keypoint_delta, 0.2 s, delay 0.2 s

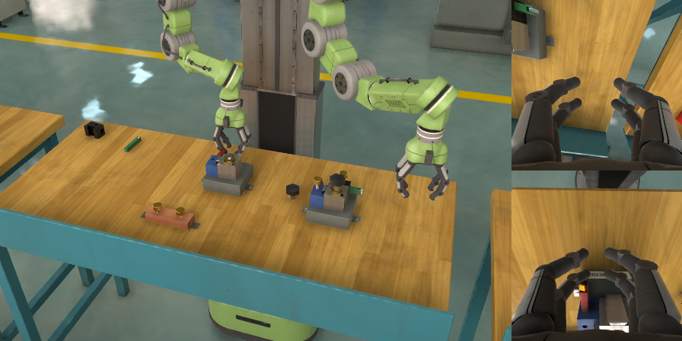R -89 936 1464, 0 100 0, 96 0 -29, 22, tips 18 -19 146, 18 19 147, -18 19 146, -18 -19 147. L 386 818 1080, 0 100 0, 99 0 -15, 48, tips 19 32 147, 18 -32 147, -18 -32 147, -18 32 147. Base. Camera 991, -1 57 82, 100 2 0

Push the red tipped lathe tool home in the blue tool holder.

R490500473495500500504500497t500500500i500501500m500500500r500500500 L500500500504500500495500501t500500500i500500500m500500500r500500500 B500500500
